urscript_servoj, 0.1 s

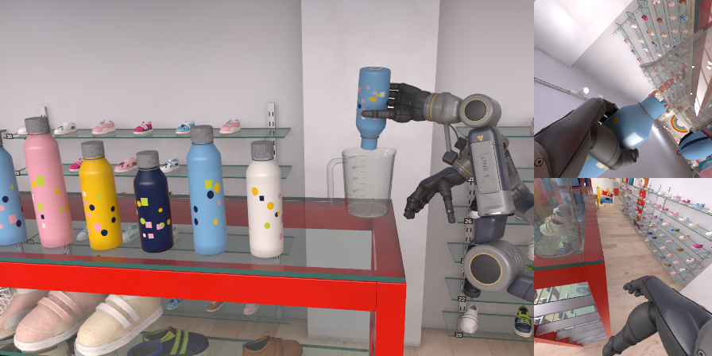R joints 75 94 -38 114 91 -103 82, 406 -268 1429, 18 46 -87, 84 -53 -11, 96, tips 15 -12 123, 21 106 124, 4 106 125, -13 107 122, -28 104 102. L joints -38 100 -11 62 -8 -71 -77, 573 -144 1724, 99 14 4, -14 99 -2, 48, tips 18 -13 124, 20 -76 125, 4 -75 125, -13 -76 122, -28 -78 109. Torso joints 792. Camera 581 937 1888, 19 -94 -28, -98 -19 -4
servoj([1.3072, 1.6376, -0.6590, 1.9984, 1.5904, -1.7987, 1.4386]) # right
rq_move(0) # right
set_thumb([0.015, -0.012, 0.123]) # right
set_index([0.021, 0.106, 0.124]) # right
set_middle([0.004, 0.106, 0.125]) # right
set_ring([-0.013, 0.107, 0.122]) # right
set_little([-0.028, 0.104, 0.102]) # right
servoj([-0.6557, 1.7440, -0.1950, 1.0771, -0.1324, -1.2349, -1.3507]) # left
rq_move(127) # left
set_thumb([0.018, -0.013, 0.124]) # left
set_index([0.020, -0.076, 0.125]) # left
set_middle([0.004, -0.075, 0.125]) # left
set_ring([-0.013, -0.076, 0.122]) # left
set_little([-0.028, -0.078, 0.109]) # left
set_torso([0.792])

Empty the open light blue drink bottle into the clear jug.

servoj([-0.6559, 1.7449, -0.1952, 1.0763, -0.1323, -1.2354, -1.3504]) # left
rq_move(166) # left
set_thumb([0.018, -0.046, 0.117]) # left
set_index([0.020, -0.057, 0.121]) # left
set_middle([0.004, -0.066, 0.123]) # left
set_ring([-0.013, -0.072, 0.121]) # left
set_little([-0.027, -0.076, 0.109]) # left
